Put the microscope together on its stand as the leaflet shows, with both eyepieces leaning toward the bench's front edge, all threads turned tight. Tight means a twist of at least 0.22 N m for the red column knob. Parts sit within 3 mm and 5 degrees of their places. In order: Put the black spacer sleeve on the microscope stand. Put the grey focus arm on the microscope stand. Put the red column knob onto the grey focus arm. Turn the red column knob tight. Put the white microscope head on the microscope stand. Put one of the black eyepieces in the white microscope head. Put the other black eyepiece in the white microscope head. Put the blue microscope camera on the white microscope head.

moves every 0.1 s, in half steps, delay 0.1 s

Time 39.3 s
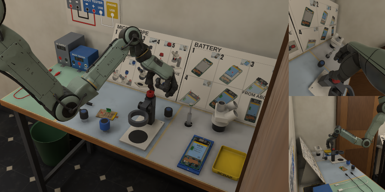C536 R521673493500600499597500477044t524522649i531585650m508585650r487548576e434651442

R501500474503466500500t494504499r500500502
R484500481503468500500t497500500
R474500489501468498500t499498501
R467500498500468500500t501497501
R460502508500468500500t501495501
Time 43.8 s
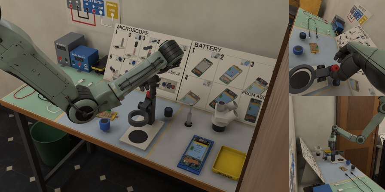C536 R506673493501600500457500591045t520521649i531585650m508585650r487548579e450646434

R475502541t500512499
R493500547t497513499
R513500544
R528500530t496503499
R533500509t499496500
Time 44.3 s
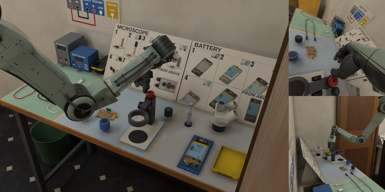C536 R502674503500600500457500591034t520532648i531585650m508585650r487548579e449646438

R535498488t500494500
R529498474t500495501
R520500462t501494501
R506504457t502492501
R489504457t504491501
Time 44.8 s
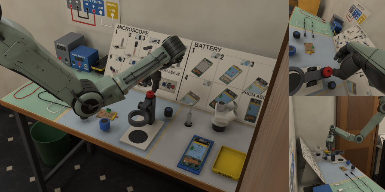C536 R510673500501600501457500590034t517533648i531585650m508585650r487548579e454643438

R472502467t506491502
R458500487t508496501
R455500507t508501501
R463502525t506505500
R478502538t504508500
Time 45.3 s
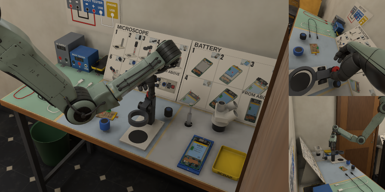C536 R504674494501600501457500590049t520517649i531585650m508585650r487548579e449647434

R493502544t500510499
R510500541t497511499
R526498529t494509499
R535500510t492504499
R537500492t495500500
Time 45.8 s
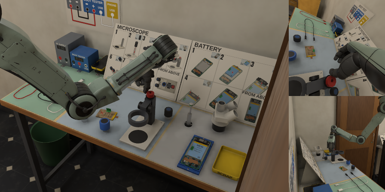C536 R503674504500600500457500590037t524529649i531585650m508585650r487548579e450645439

R530500475t495496500
R520498462t498494500
R504502456t500491501
R487502459t502490501
R472502470t506492502
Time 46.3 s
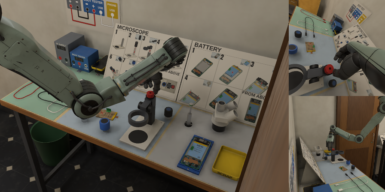C536 R511674498501600501457500590035t514531647i531585650m508585650r487548579e454643437

R459500488t508496501
R457500506t508500501
R461502526t507505500
R475502539t505508500
R492502546t501511499
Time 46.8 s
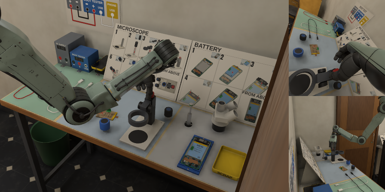C536 R502674496501600500458500591050t522516650i531585650m508585650r487548579e448647435

R510500541t497512499
R525500530t494509499
R535500513t492505499
R537498492t495500500
R530500475t496496500
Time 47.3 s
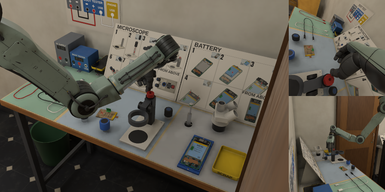C536 R506674504500600500457500590035t522531648i531585650m508585650r487548579e452644439

R518500464t499494501
R513502458t501492501
R512502459t503491501
R501500464t505492501
R485498472t502497500
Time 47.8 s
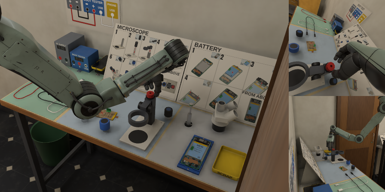C536 R512674495500600501457500590039t518527648i531585650m508585650r487548579e455643436

R480500483t500501500
Rt500503500
R498500499
hold
hold
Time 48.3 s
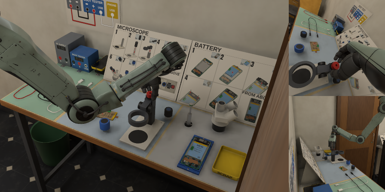C536 R509674491501600501457500590040t520526649i531585650m508585650r487548579e452645433

Rt500503500i500497500m500497500
Rt500506500i500493500m500493500
Rt499510500i500490500m500490500
Rt499511500i500489500m500490500
Rt500507498i500497499m500497499r500500499
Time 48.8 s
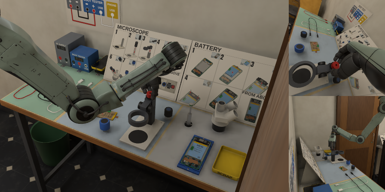C536 R509674491500600500457500590029t520532649i531579650m508579650r487548579e452645433

Rt502519494i499494497m499493496r500500497
Rt503532487i498488494m499487492r500500496
Rt504534487i498486495m499485493
R500498503500520500500t503535486i498484495m499482492r500500497
R502498504497558500500r500500497
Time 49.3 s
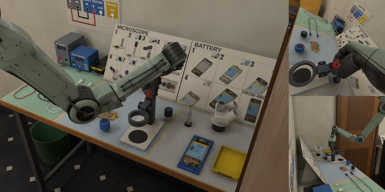C536 R509674491500600500457500590022t520536648i531575649m508578649r487548576e452645433

R502498504497584500500i497485495r500500497
R502500504500590497500r500501497
R502500504500586497500r500501497
R503498502501582498500
R503500502501578498500r500501497
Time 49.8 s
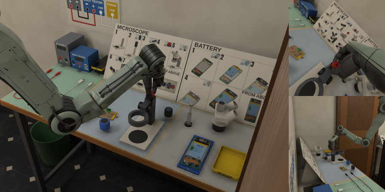C536 R509674491499600499526501596021t519535648i530575649m507577649r487549571e436654428

R503498502500576497500
R503498502498574499500
R504498501498574499500r500502499
R504498501498574499500
R504498501500574497500
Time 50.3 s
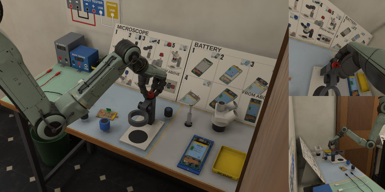C536 R509674491499600500584501555021t519535648i530574649m507577649r487551568e424657427

R506498499498576499500
R504498498498576499500
R504498498498556499500
R504498498498526499500
hold
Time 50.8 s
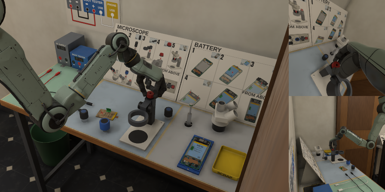C536 R509674491500600500600500492021t518535648i530574649m507577649r486552568e424656434

hold
R504498498500530500500
R504498498500560500500
R504498498499568502500
R502498497499564502500
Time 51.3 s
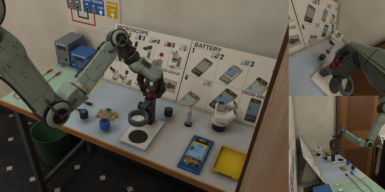C536 R509674491500600500595500468021t518536648i530574649m507577649r486552568e427654439

R502498497500542500500
hold
hold
R501498498t505527491i498489497m500486494
R502498501t501509498i499496499m500495498
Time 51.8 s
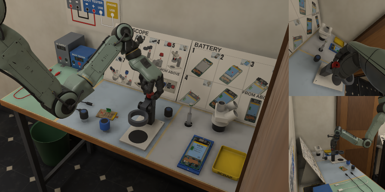C536 R509674491500600500580500440021t518536648i530574649m507578649r486552568e431651445

Rt500499500i500500499m500501500
Ri500500499
Rt500499500i500501500
Rm500501500
R500498497t500498500i500503501m500503500
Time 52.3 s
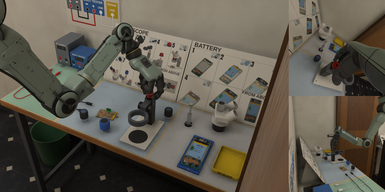C536 R509674491500600500580500440025t517533648i530576649m507579650r486552568e431651446

R501498496500494500500t501493500i500507501m500508500r500499503
R501500496499462502500t502492499i500508500m501507500r500499506
R501502498499430502500t502495500m501504500r500499506
R500500500500418500500t501499500m501500500r500499506
R498500499503418500500i500502500r500498505
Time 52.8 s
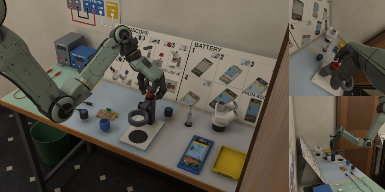C536 R510674491499600499594500465040t519526648i530584649m508586650r487551573e428653440

R500500500503420500500r500498505
R500500500503422500500
R500500500503426500500
R500500500502426501500r500500501
R500500500502426501500
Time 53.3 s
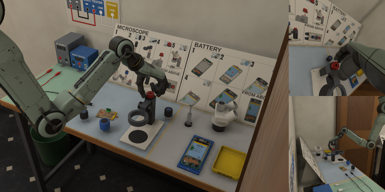C536 R510674491500600499592501539040t519526648i530586649m508586650r487549579e424657429

R502498501502426501500
R500500503502424501500
R499500502502424501500
R500500500502422501500
R500498500502418501500
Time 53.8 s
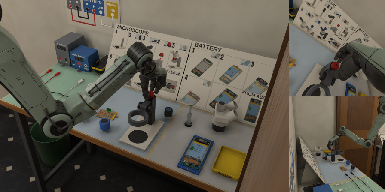C536 R509674491500600499543501590040t519526648i530586649m508586650r487549580e432655427

R500498500500414503500
R500500500500412503500
R503498500500424503500
R500498500500458503500
hold
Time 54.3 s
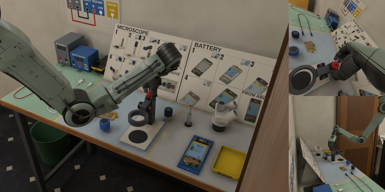C536 R509674491501600500467501594040t519526648i530586649m508586650r487549580e450647433

R497498500
hold
hold
hold
R502502501
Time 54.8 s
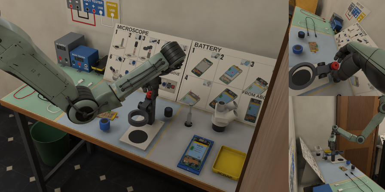C536 R509674491500600500462500592040t519526648i530586649m508586650r487549580e452646433

hold
hold
Ri501501500m500499500
Rt500504500i501497500m500496500
Rt500507500i500494500m500492500
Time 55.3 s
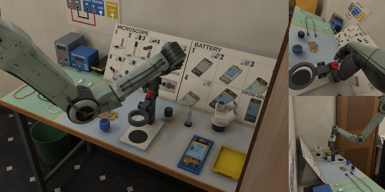C536 R509674491500600500462500592040t519526648i531586649m508585650r487549580e452646433

Rt500510500i500490500m500490500
Rt500511500i500490500m500494500
Rt500498500i500496500m500495500
Rm500499500
Rt501512497i499496499m500494498r500500499
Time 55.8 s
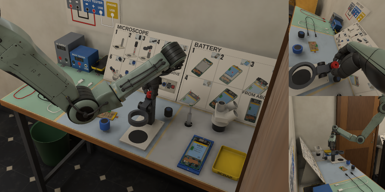C536 R509674491500600500462500593026t519531649i531577650m508576650r487549580e452646433

Rt503529492i498490497m499490495r500500496
Rt504540485i498483494m499484492
R500500500500502500500i498484494m499483491r500500496
R499500502500532500500i498483494m499481491r500500497
R497498500501570498500t505532489i497486495m499483492r500500497
